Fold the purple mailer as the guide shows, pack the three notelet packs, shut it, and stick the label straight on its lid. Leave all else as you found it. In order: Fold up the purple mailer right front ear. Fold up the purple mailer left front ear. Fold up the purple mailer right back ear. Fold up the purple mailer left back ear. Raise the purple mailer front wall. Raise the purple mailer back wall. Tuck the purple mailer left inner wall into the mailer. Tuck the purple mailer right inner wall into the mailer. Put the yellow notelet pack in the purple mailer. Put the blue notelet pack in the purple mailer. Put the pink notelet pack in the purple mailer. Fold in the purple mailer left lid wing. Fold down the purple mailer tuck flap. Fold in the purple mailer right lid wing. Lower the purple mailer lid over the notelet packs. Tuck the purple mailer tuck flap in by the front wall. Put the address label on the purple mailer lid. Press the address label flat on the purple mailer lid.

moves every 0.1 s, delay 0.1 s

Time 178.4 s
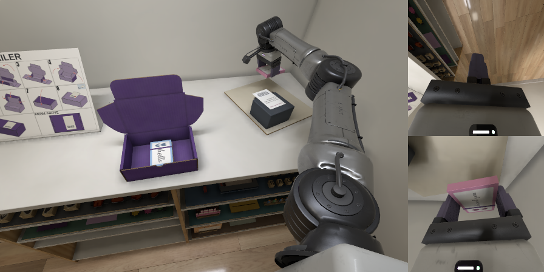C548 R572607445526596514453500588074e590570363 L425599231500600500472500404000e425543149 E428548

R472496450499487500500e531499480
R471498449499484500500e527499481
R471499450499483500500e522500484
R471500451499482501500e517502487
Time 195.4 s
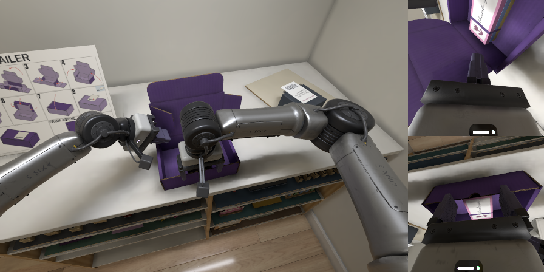C551 R499616313500600501403500475086e579582324 L475606336567563539438577483000e398576249 E475551

R501495499499499500460 L501501480497502503500
R501482500499499500460 L501501479497502503500
R500464503500500502500e498492501 L503500480497502503500e494488495
R500453508499500504460e503473501 L505499481497503503500
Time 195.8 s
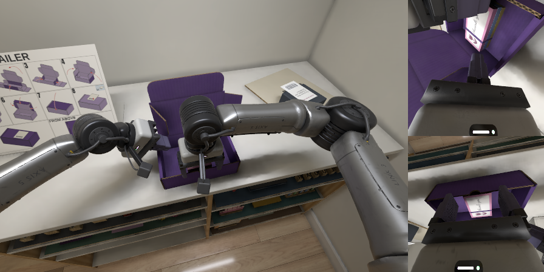C551 R499611313500600499403499474078e579580324 L476606328565568534434573482000e396573248 E475551

R501449512498500505460e508459499 L505500481496503503500e498495499
R502449516498500505460e508461498 L507500481496502504500e498491498
R502450517498500505460e503473498 L509499482497502504500e500487499
R501452518499500505460e504472497 L509499482497502503500e502487500
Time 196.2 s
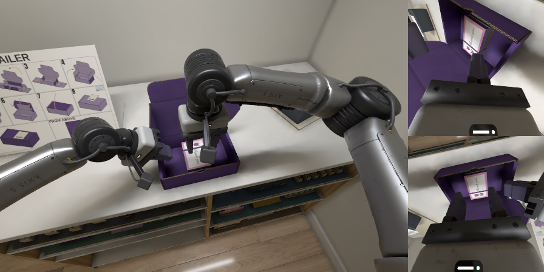C551 R499590319493600497404492474042e581568324 L478606320563572529430569480000e395570246 E475551

R501452518499500505462e504468495 L511500483496502503500
R501452519499500505500e501470495 L513500484496502503500
R498457525498500505500e494479497 L515501487497503503500
R493464532498500505500e491476496 L516502490497503503500
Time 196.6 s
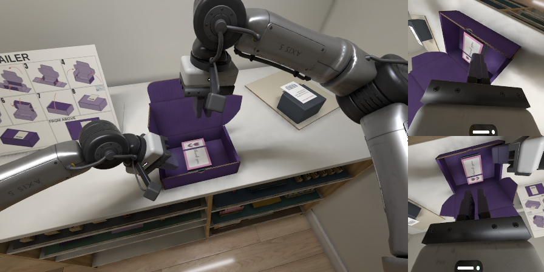C551 R500570327485599495405485474006e582555322 L483606313560576523426564479000e395564247 E475551

R488476540498500504500e484483498 L517504494497502504500
R485486543499500504500e479491500 L518506498496502503500
R484497539499500505500 L518507501496502503500
R487500529499500505500 L516507502497502503500
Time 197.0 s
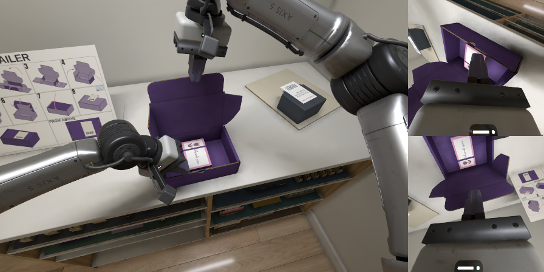C551 R495560343479597492406478475000e576549321 L491608311557580517423560479000e400562251 E475551

R493502516 L511504502
hold
hold
hold
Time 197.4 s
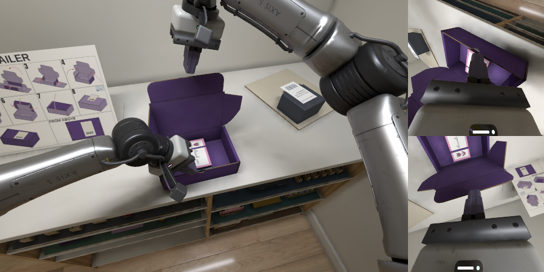C551 R492560349476597491407474475000e571549322 L494609312556582515421558479000e405562255 E475551

R501506502501501500500 L500507500
R501511503 L501514501
R502514499 L502517500499501500500
R503512493501500501500 L501515500
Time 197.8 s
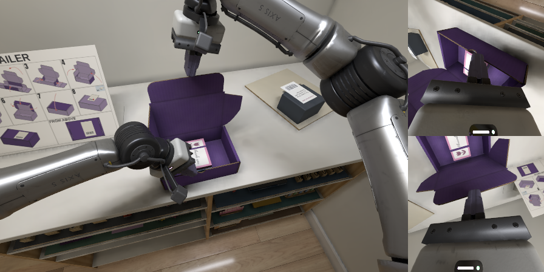C551 R492563350475597492406474476000e572550322 L495613312556582515421558479000e405564255 E475551

R503508489504501502500 L500510500
R503506487508503502500 L500506500
R505510483511503502500
R506515479513504502500
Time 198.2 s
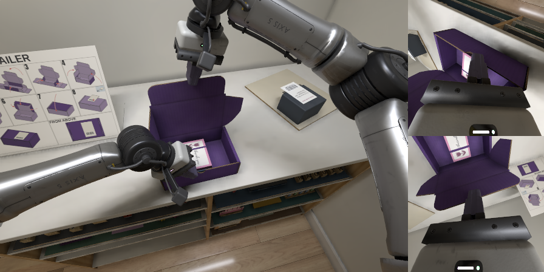C551 R494566345473596501407474476000e578552322 L495615312556582514421558479000e405566255 E475551

R506522479513504503500
R505529481512504502500
R504537485510504502500
R503536489510504502500
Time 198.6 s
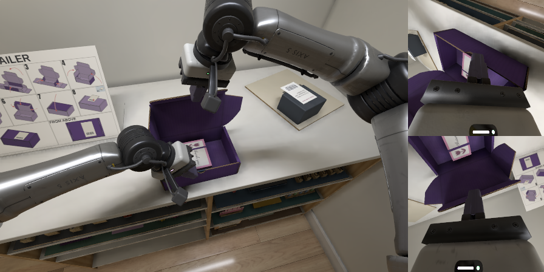C551 R496572337469593521407474475000e587554321 L495615312556581514421558479000e405566255 E475551

R502531495509503502500
R500529500506502501500
R499524505e501509501 L500506499500500501500
R497518509499500500500e499505501
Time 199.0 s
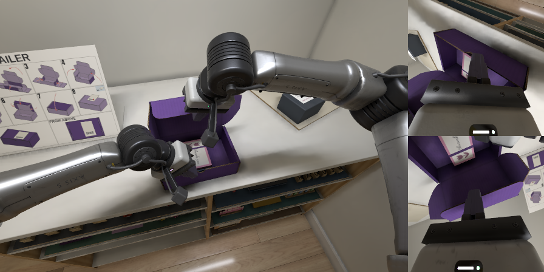C551 R496584335467589532407474475000e591560321 L495615312556581514421558479000e405566255 E475551

R496515515
R495514518498500499500
R495512518499500499500
R498511514499500501500
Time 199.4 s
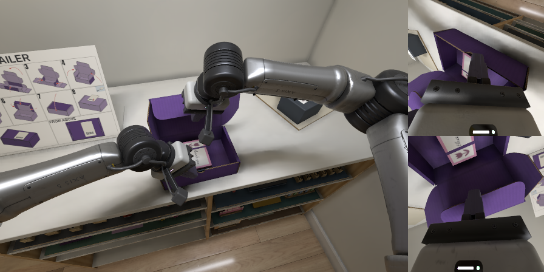C551 R494590342467590530406474476000e590562322 L495615312556581515421558480000e405566255 E475551

R514508496498499505500
R532506479496499508500
R544506471494498510500
R547507474493498511500
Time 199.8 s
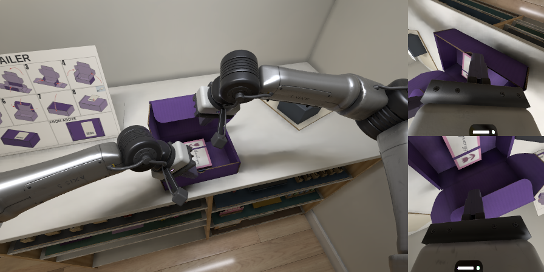C551 R502593338460588527409466476000e598566320 L495615312556581515421558480000e405566255 E475551

R549509487494498511500
R550510501494498511500
R550512512494498511500
R548513518494498511500
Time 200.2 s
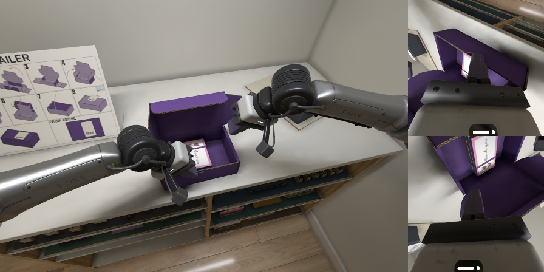C551 R522596335446582518417450477000e622572307 L495615312556581515421558480000e405566255 E475551

R543513524494498511500
R535513531494498511500
R519512540494498510500
R503510547494498510500e485507515
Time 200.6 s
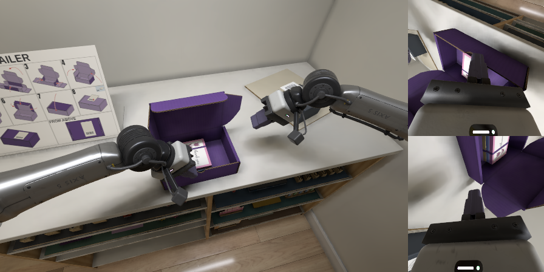C551 R539602347433573509427435480000e636576295 L495615312556581515421558480000e405566255 E475551

R490509550494498511500e474507525
R485508547495499510500e469509527
R475505524497499506500
R467502498
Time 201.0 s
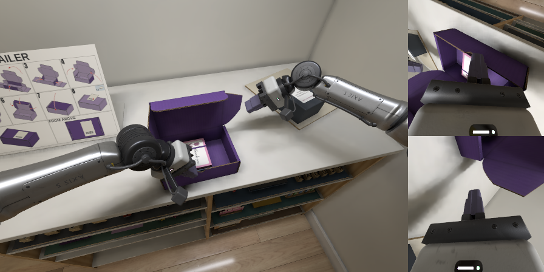C551 R535605366423563502437424484000e627579303 L495615312556582515421558480000e405566255 E475551

R474501482
R489499478
R498499476
R495499474
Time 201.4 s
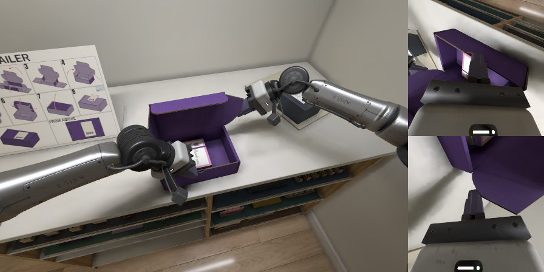C551 R527605360422563501438423484000e624580306 L495615312556582515421558479000e405566255 E475551

R488500472
R482501470
R477502469 L501506499
R475503470
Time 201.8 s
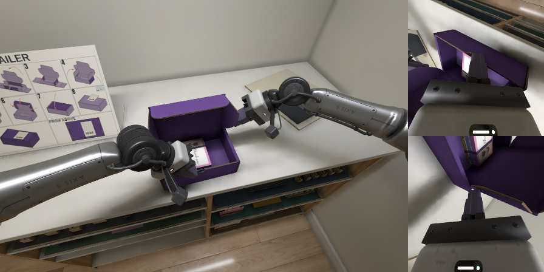C551 R522605349422563502438423484000e627579304 L495615312556582515421558479000e405566255 E475551

R475503481
R476502495
R478501505
R484501508e484500511 L499503498
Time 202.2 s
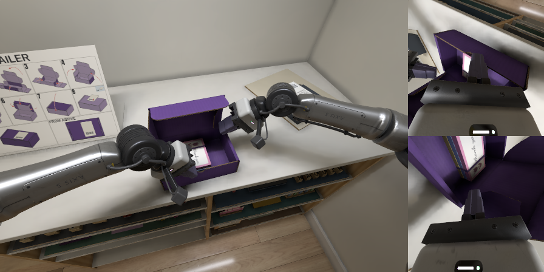C551 R512606343422563501438423484000e623580306 L494615312556582515421558479000e405566255 E475551

R503501500e502496499 L487489497500500499500
R521501493 L472474497500500497500
R530500502498498498500 L459468500501500496500
R527496518497496497500 L454473503501500496500
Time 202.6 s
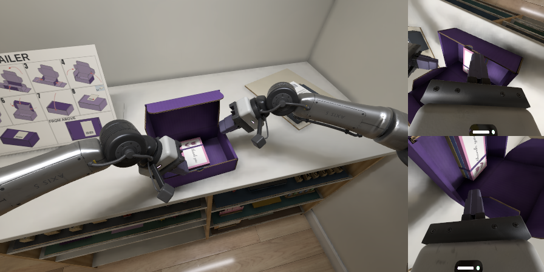C551 R516606343422563501438424484000e623579307 L487608312558580515423560480000e401565252 E475551

R522487526496495496500 L451477506501500496500e476501476
R518478523496494496500 L451478508501500496500e479500477
R512470516496494496500 L456478516501500496500
R508467511496495496500 L463479527501500496500
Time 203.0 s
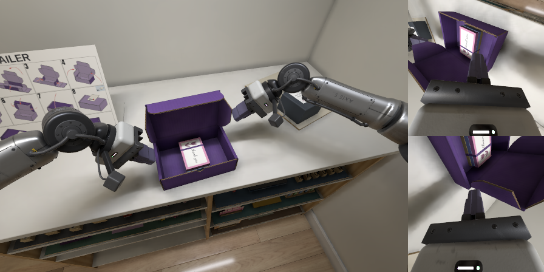C551 R525599353426567491435426483000e624577306 L467598314562576517426565481000e391565241 E475551

R504470507496495496500 L475481540501500497500
R503479504497495496500 L485483546501500497500
R501490502498497497500 L492487541501500496500
R501497500 L495491531501500496500
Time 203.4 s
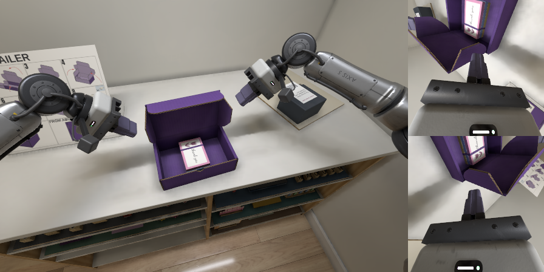C551 R526589355431570483432429482000e619574310 L457590331567573517430569482000e394566246 E475551

L498496517
hold
hold
hold
R483501501500497500500 L507501500500497500500e499494498
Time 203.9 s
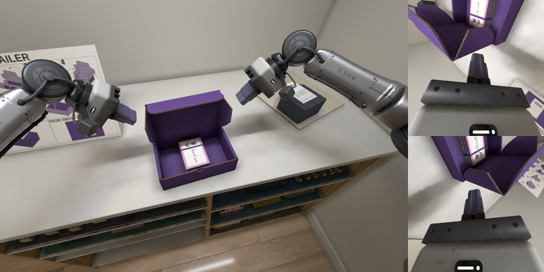C551 R526588355431571482432429482000e618573310 L456588337569571518432571482000e400567251 E475551

R467502501500494500500e474498516 L514502500500494500500e499494499
R464505498500495500500 L519505503
R473507495 L520507505500498500500
R489508489 L517508498
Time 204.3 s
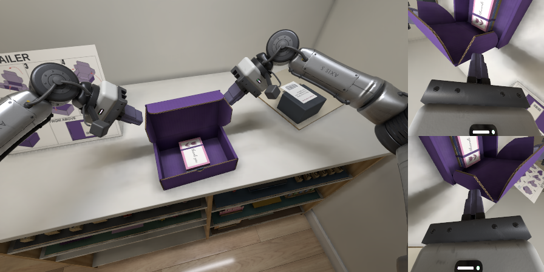C551 R516589355432571478433429478000e610573315 L461589337567571521433571479000e401565251 E475551

R499506483 L512507487
R503509473 L515510476
R504513466 L517513470
R505519462 L518519466
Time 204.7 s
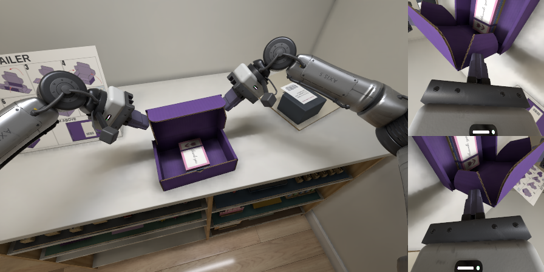C551 R516591350432571480433429479000e613574313 L464591333567571523433571478000e398566249 E475551

R505525462 L518525466
R505531465 L517531468e489509489
R503535469 L516535473e493510493
R501536475 L514536479e495513495
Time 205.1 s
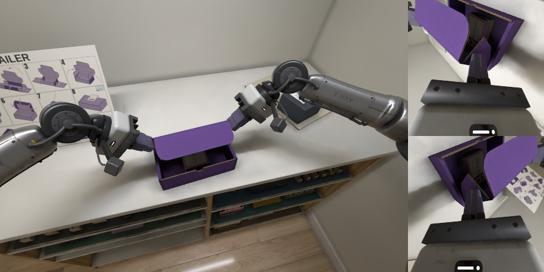C551 R520599336432571480433429479000e623576307 L468598320567571523433571478000e391568242 E475551

R501535482 L511535484e496515496
R507521492 L500521489
R515502502 L487502493
R521484514 L474483500
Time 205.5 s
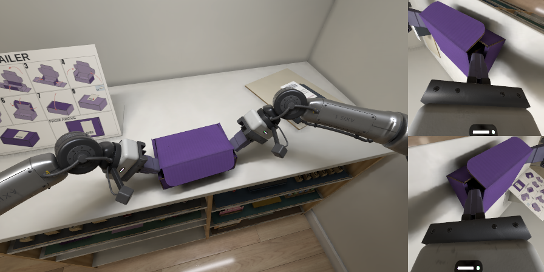C551 R523610330432571479433429479000e627579303 L470610313567571522433571478000e388572239 E475551

R521474520 L470474503
R514480515 L481480504
L493492502
hold
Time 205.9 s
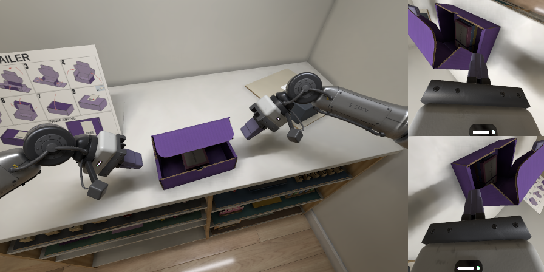C551 R530603336432570479433429479000e630577301 L460603313567571522433571478000e385571234 E475551

R500500499 L500501499
R499497498 L499499503
R498483490503503501500e506492495 L497492520498502499500
R497468480505505501500e511486491 L495484537496504499500
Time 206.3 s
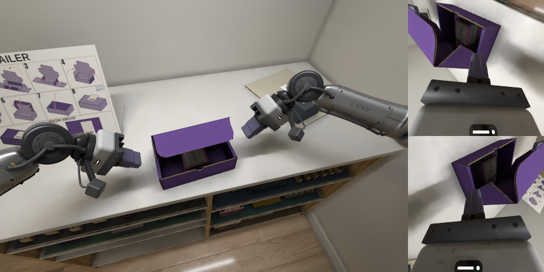C551 R530602335432571478433429479000e630577301 L460602314567571522433571478000e385571235 E475551

R496459476507506502500 L495480547495505499500
R491461475507507502500 L498480548495505499500
R477473476506507502500 L514486541496505498500
R464486479506507502500 L532492533496505498500
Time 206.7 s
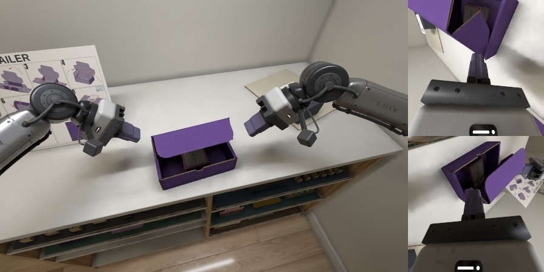C551 R528588326430570491432430478000e634572298 L458595331570570512433571478000e397569249 E475551

R455496483506506503500 L544498526495505499500
R453501486506506503500e469495525 L549502521495505499500e551497530
R453506487506507502500e466495526 L551507515496505499500
R455509488506507502500e463497525 L549510510496504499500
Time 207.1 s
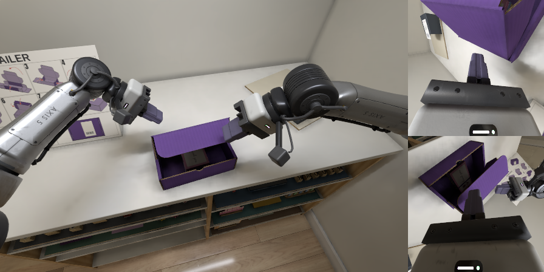C551 R511584319427568504433429478000e624570306 L474593343572569502433571478000e418569263 E475551

R471513493504504502500 L534513498
R489515499 L516513488499501500500
R499516500 L503510487
R501516498 L501507493
